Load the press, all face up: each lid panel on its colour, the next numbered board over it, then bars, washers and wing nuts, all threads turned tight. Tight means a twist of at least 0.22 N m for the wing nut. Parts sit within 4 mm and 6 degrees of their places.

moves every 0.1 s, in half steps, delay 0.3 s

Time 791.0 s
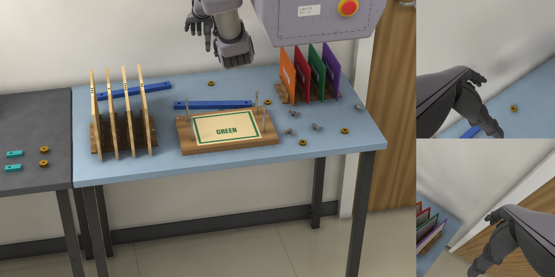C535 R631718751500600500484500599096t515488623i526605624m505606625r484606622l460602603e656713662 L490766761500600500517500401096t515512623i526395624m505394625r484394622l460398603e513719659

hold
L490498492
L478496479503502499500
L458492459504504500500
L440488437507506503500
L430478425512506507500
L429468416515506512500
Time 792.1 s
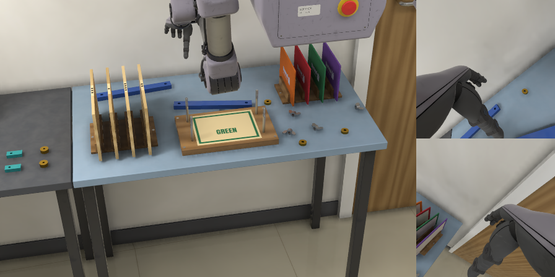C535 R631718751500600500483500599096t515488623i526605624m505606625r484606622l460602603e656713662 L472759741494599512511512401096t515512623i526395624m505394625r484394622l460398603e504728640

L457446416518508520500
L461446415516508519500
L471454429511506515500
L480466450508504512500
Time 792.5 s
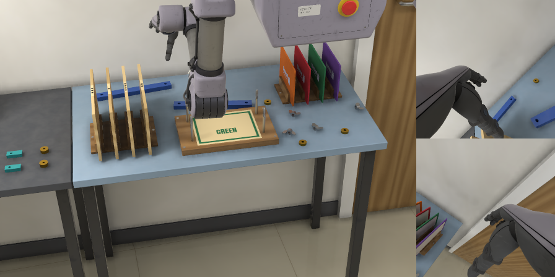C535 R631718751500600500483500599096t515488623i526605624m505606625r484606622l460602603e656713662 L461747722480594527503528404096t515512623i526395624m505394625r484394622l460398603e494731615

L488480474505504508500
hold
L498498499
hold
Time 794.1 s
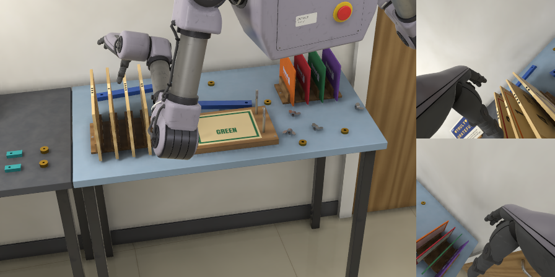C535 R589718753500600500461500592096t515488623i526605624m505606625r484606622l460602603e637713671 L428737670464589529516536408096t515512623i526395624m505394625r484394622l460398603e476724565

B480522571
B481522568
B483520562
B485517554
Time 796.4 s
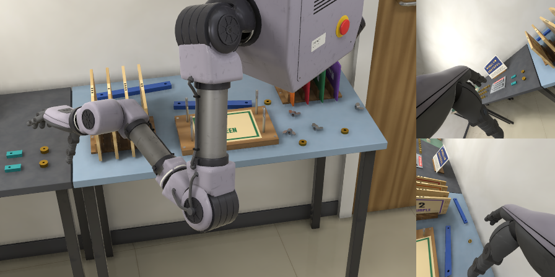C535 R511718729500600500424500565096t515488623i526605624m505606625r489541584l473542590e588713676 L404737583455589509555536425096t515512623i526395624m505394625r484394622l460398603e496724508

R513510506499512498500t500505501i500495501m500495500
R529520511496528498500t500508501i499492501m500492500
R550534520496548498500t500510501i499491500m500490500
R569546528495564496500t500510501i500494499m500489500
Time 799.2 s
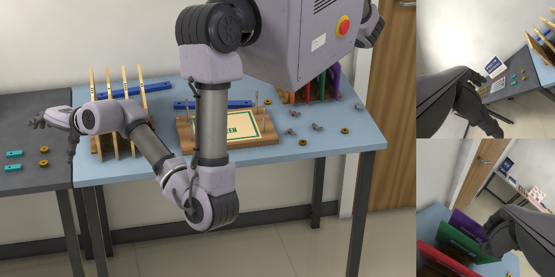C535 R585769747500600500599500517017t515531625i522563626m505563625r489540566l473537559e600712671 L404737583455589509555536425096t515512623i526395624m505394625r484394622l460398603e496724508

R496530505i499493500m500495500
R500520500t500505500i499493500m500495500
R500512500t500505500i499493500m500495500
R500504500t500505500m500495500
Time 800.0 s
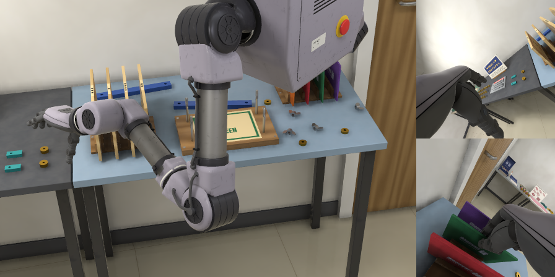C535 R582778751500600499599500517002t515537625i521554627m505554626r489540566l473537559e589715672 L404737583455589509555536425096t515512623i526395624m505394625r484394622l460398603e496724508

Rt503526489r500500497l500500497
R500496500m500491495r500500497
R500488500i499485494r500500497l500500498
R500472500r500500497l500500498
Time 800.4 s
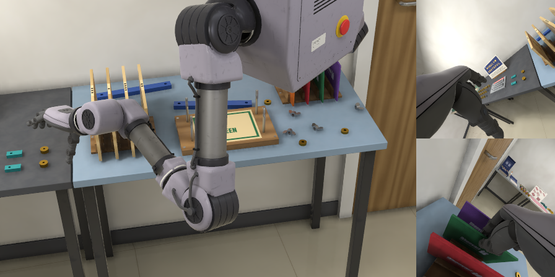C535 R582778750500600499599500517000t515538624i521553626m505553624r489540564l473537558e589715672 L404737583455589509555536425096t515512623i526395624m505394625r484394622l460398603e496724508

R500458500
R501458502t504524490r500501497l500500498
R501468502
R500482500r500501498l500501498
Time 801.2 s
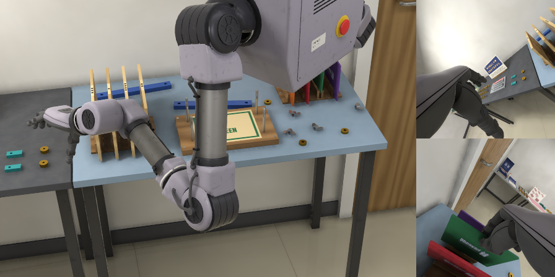C535 R582768751500600499599500517000t515539624i521553626m505554625r488541557l473538553e595713673 L404737583455589509555536425096t515512623i526395624m505394625r484394622l460398603e496724508

R494480506503492498500r500501499l500501499
R490458510510486494500
R480430514516474491500
R469406515521464488500
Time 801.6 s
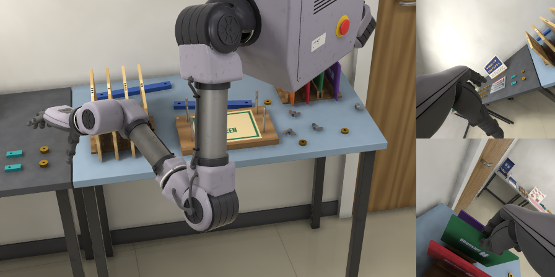C535 R582767751500600500598500518000t515539624i521553626m505554625r488542556l473539552e595713673 L404737583454589509555536425096t515512623i526395624m505394625r484394622l460398603e496724508

R462396510523456484500
R456398504523450484500
R450416494519446485500
R445432488515442482500
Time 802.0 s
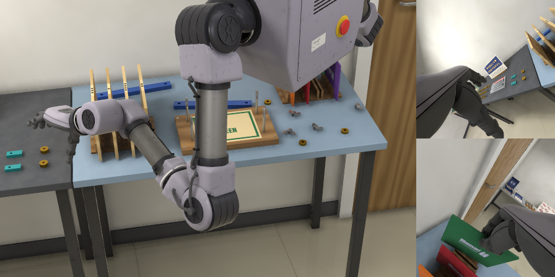C535 R577750754507599514592488538000t515539624i521553626m505554625r488543556l472539551e600711672 L404737583455589509555536425096t515512623i526395624m505394625r484394622l460398603e496724508

R441454481509440483500
R438474476504440484500
R437490469502438483500
R430500462499436482500
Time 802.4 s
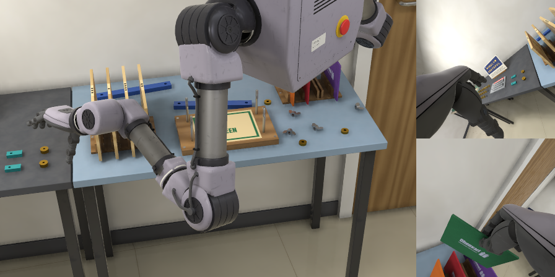C535 R568734754510595529570473566000t515539624i521553626m505554625r488543556l472539551e605711669 L404737583455589509555536425096t515512623i526395624m505394625r484394622l460398603e496724508

R430504457498440485500
R428504454498440485500
R427508449500436484500
R431512447501438486500
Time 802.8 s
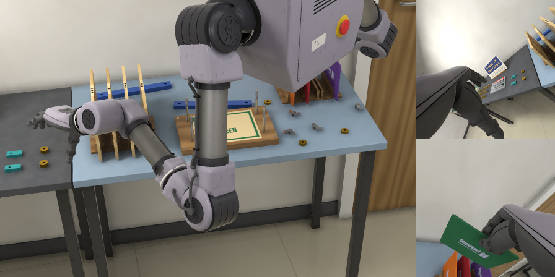C535 R551730746507593535523464591000t515539624i521553626m505554625r488543556l472539551e607714661 L404737583455589509555536425096t515512623i526395624m505394625r484394622l460398603e496724508

R432514442501436486500i499484493l500501499
R435516443502438487500
R439516441505438488500
R442516439506438490500
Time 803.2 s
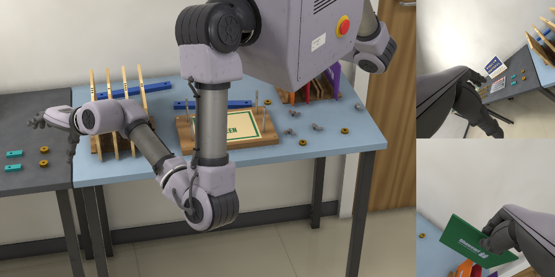C535 R536731735502592538475464590000t515539624i521553626m505554625r488543556l472539551e605720651 L404737583454589509555536425096t515512623i526395624m505394625r484394622l460398603e496724508

R448518437507442492500
R453516442508446493500
R464514454507458496500
R477512472505472497500
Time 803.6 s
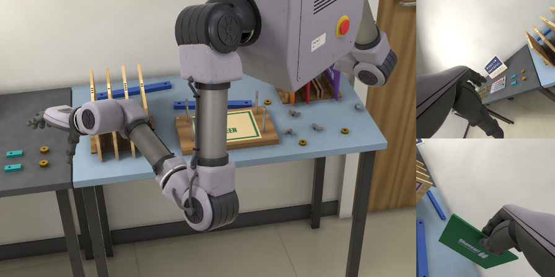C535 R522734722493591541434465566000t515539624i521553626m505554625r488543556l472540550e604723640 L404737583454589509555536425096t515512623i526395624m505394625r484394622l460398603e496724508

R489506485502486499500
hold
hold
hold
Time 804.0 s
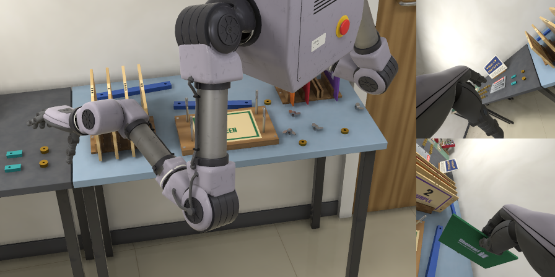C535 R515737713485589544417465544000t515539624i521553626m505554625r488543556l472540550e603724633 L404737583454589509555536425096t515512623i526395624m505394625r484394622l460398603e496724508

hold
hold
B499496506
B497490516
R501500502 B495483527
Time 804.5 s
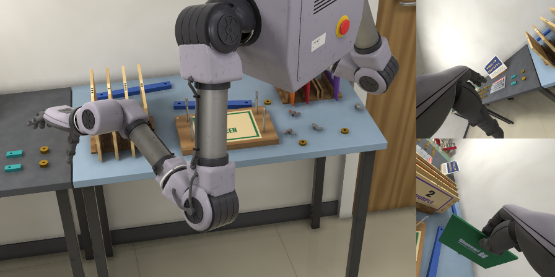C535 R515737713484589543417464543000t515539624i521553626m505554625r488543556l472540550e603724633 L404737583455589509555536425096t515512623i526395624m505394625r484394622l460398603e496724508

B494477537
B492471548
Rt505523490 B491467556
B490462564
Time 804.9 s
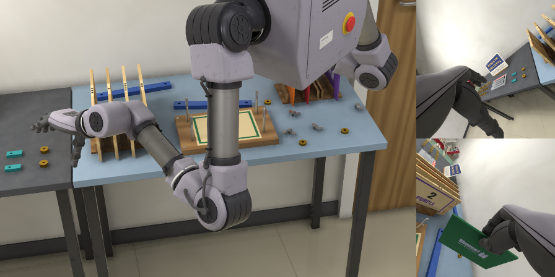C535 R511737714482589542415465538000t515539624i521553626m505554625r488543556l472540550e604724638 L408737578454589507559536428096t515512623i526395624m505394625r484394622l460398603e502724508

B489457571
B489455574
B489453577
B489452578
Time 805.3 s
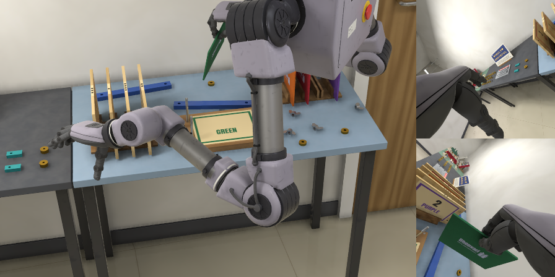C535 R500737716475589538409465523000t515539624i521553626m505554625r488543556l472540550e605724656 L423737563454589499571536440096t515512623i526395624m505394625r484394622l460398603e527724511

B489453577
B489455575
B490458570
B491462562
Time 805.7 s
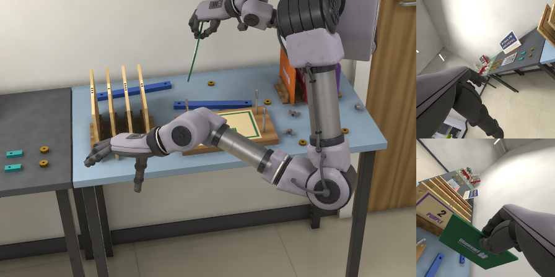C535 R486737716467589531406465501000t515539624i521553626m505554625r488543556l472540550e601724681 L446737549455589488583536458096t515512623i526395624m505394625r484394622l460398603e559724522

B491466557
B492471549
B494477539
B495483528
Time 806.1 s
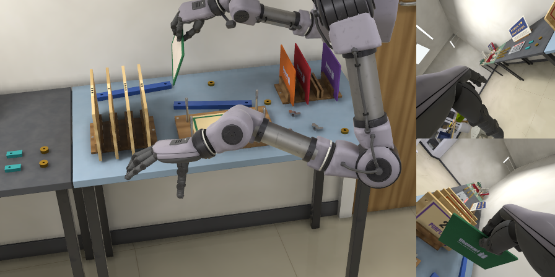C535 R473737713461589524408465482000t515539624i521553626m505554625r488543556l472540550e592724704 L468737542459589479590536476096t515512623i526395624m505394625r484394622l460398603e585724539

B497490516
hold
hold
hold
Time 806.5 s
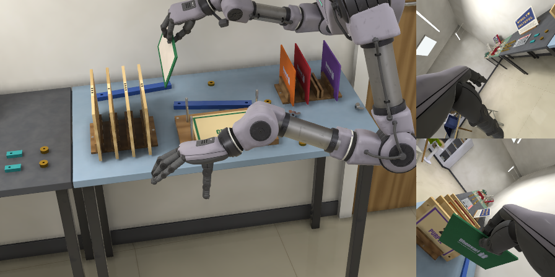C535 R467737710459589520411465472000t515539624i521553626m505554625r488543556l472540550e585724716 L480737540461589475592536485096t515512623i526395624m505394625r484394622l460398603e599724551

hold
hold
hold
R501504502493506496500
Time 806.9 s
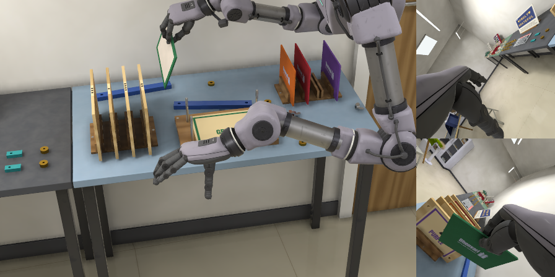C535 R466737710458589519411464471000t515539624i521553626m505554625r488543556l472540550e585724717 L481737539461589474592536486096t515512623i526395624m505394625r484394622l460398603e600724553

R505510505482512489500
R508516509474522482500
R515518515468530474500i499483493m500491496
R527518520470536467500
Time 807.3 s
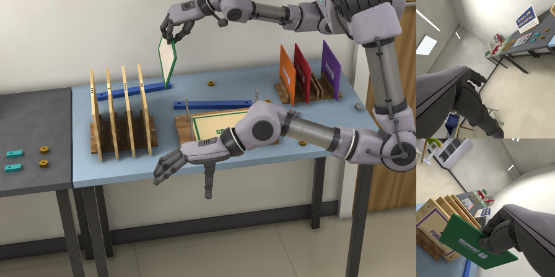C535 R467738710461591516409466476000t515539624i521553626m505554625r488543556l472540550e585724717 L481737539461589474592536486096t515512623i526395624m505394625r484394622l460398603e600724553

R537514529478540460500
R542516529485538458500
R544524529486538452500
R538534526485538450500
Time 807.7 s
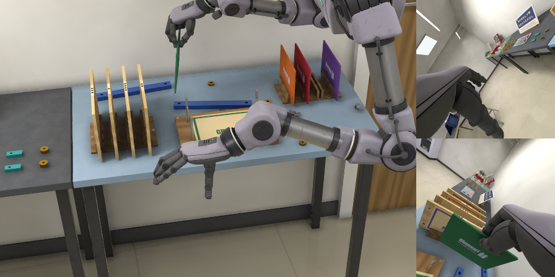C535 R472742713484599502401484504000t515539624i521553626m505554625r488543556l472540550e582722724 L481737540461589474592536486096t515512623i526395624m505394625r484394622l460398603e600724553

R530542519483538451500
R521546508480536455500
R514550502475538456500
R509548496472538459500
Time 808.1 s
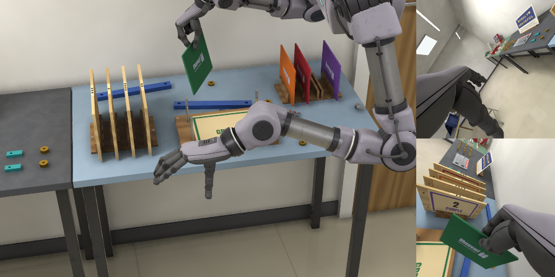C535 R482748718514599492406515530000t515539624i521553626m505554625r488543556l472540550e575720730 L481737540461589474592536486096t515512623i526395624m505394625r484394622l460398603e600724553

R509548492470538458500
R512546487470538460500
R516542482467538463500
R524536482464536467500
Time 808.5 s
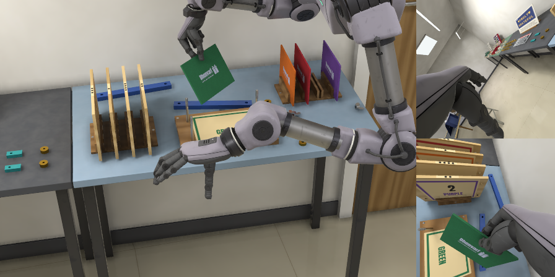C535 R486758718539586467428551547000t515539624i521553626m505554625r488543556l472540550e566720731 L481737539461589474592536486096t515512623i526395624m505394625r484394622l460398603e600724553

R530528483461536470500
R533522487460536472500
R536520490459538476500
R538524490460540480500
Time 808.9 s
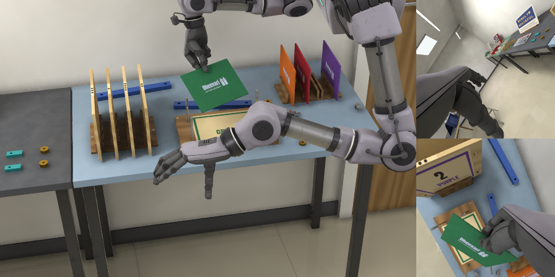C535 R491767712546556431465582544000t516539624i521553626m505554625r488543556l472540550e561718734 L481737539461589474592536486096t515512623i526395624m505394625r484394622l460398603e600724553

R540530493461540483500
R533530493470532489500t503523490
R522528496483522495500
R511518497492510498500
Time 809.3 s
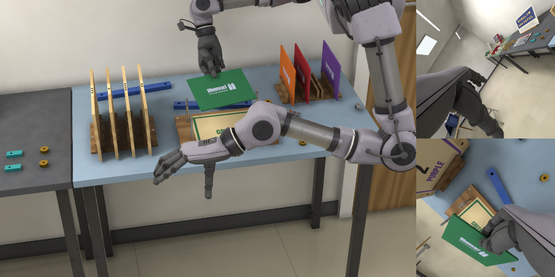C535 R497770709532528410489596526000t516539624i521553626m505553625r488543556l472540550e566711743 L481737540461589474592536486096t515512623i526395624m505394625r484394622l460398603e600724553

hold
hold
hold
R500510500502500501500
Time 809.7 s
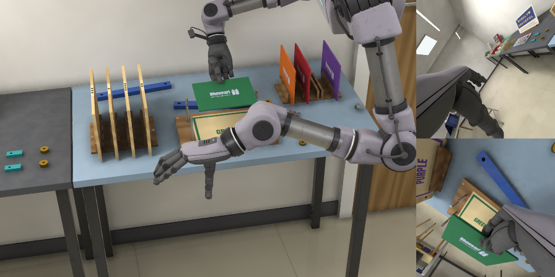C535 R502775707516511402498599511000t515539624i521553626m505554625r488543556l472540550e571710745 L481737539462589474592536486096t515512623i526395624m505394625r484394622l460398603e600724553

R501524498506500502500
R501540496510500503500
R501554496512500503500
R499560498513502504500
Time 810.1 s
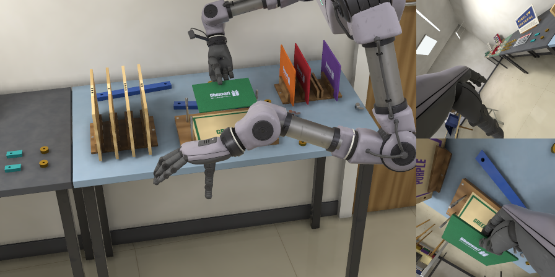C535 R502777707517513402498599513000t515539624i521553626m505554625r488543556l472540550e571710745 L481737540461589474592536486096t515512623i526395624m505394625r484394622l460398603e600724553

R499558498515502504500
R501552498514500502500
R501540496510500501500t503517494i499487495m500493497
R499522496514502502500t501506498i500495498m500498499
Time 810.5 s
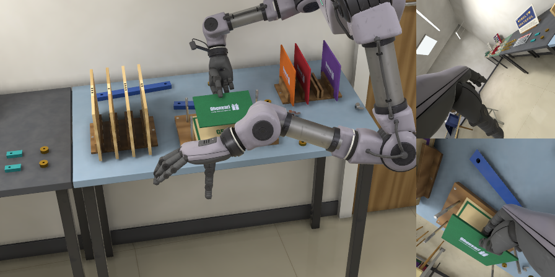C535 R502789707515522404495598522000t515539624i521553626m505554625r488543556l472540550e570716737 L481737539461589474592536486096t515512623i526395624m505394625r484394622l460398603e600724553

R502508494520502504500t500499500i500501500m500501500
R504498493528500504500
R505494491534500504500t500501500
R503494490536500504500t500501500
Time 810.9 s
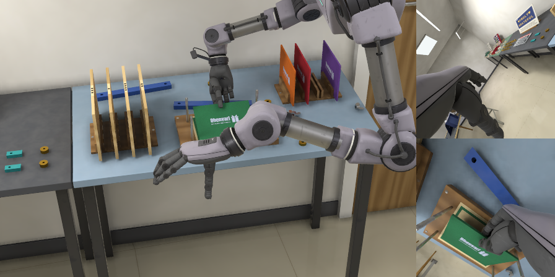C535 R502796706515532407494595532001t515538624i521553626m505554625r488543556l472540550e570720731 L481737539461589474592536486096t515512623i526395624m505394625r484394622l460398603e600724553

R503498490536500506500t500499500i500501500m500501500
R501502490534500505500t500495499i501507500m500505499
R502504492536500506500t500490499i501512499m500509499r500498505l500499504
R500504492536498506500t500488500i502516499m500511500r500499505l500499505
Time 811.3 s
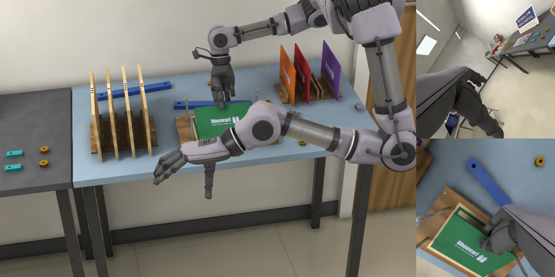C535 R503796705513556418491583555003t515537625i521555627m505556626r488543556l472540550e577722725 L481737539462589474592536486096t515512623i526395624m505394625r484394622l460398603e600724553

R502502494536498506500t500498500i500501499m500502500r500500506l500499505
R498502499536500506500t500500501i500498500m500501500r500499506l500499504
R499504504532500505500t500498500i500499499m500503499l500499504
R498504508522500502500t500493500i501506499m500507499r500499503l500499503
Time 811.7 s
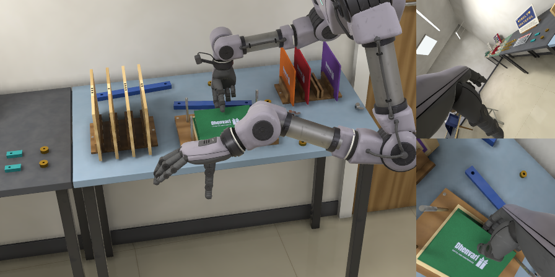C535 R503798704511576436487565575025t515527624i522569626m505566625r488541560l473539554e582727711 L481737539462589474592536486096t515512623i526395624m505394625r484394622l460398603e600724553

R497504510512500501500t500491500i501510499m500508500l500499502
R497502510506500502500t500494500i501509500r500500501
R501502502t500498500i500504500
R504502495i500500501
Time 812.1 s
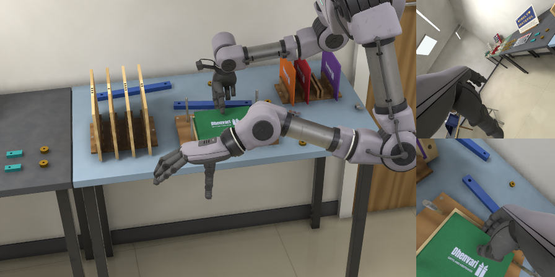C535 R502799706508587452486549586030t515524624i522569625m505570625r489540565l473538559e583729699 L481737539461589474592536486096t515512623i526395624m505394625r484394622l460398603e600724553

R503500488i500498500
R501498488i500498500
hold
R498496506
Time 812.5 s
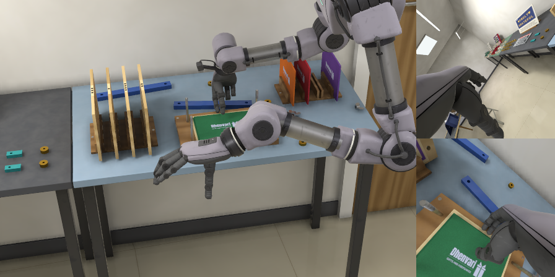C535 R503799706508588453485547587039t515520624i523575625m505574625r489540566l473537559e583729699 L481737539461589474592536486096t515512623i526395624m505394625r484394622l460398603e600724553

R497490518
R496488522
R497490518
R497494510
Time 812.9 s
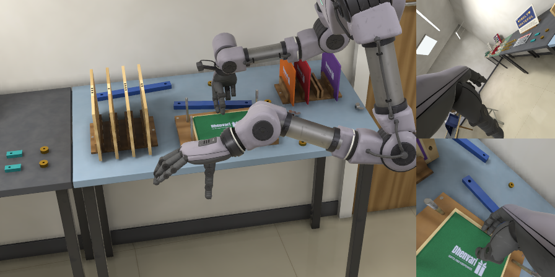C535 R503798706508588453485547587038t515520624i523573625m505574625r489540566l473537559e584729698 L481737539461589474592536486096t515512623i526395624m505394625r484394622l460398603e600724553

hold
R500500500
hold
R500498500
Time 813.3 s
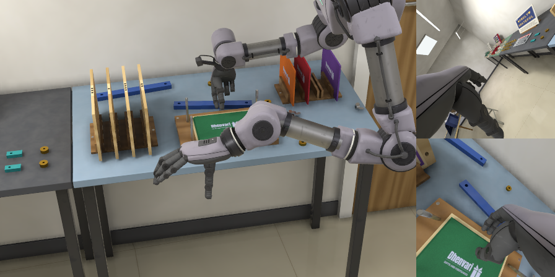C535 R502797709508588453485547587038t515520624i523573625m505574625r489540566l473537559e583728702 L481737540461589474592536486096t515512623i526395624m505394625r484394622l460398603e600724553

R499490498500498500500
R494478492499494502500t500501500i500499500m500499500
R484462468494488507500t500505500i500496500m500495500
R471448442490478512500
R458442421487470515500t500504500i500496500m500495500
R448442412486466519500t500504500i500496500m500495500
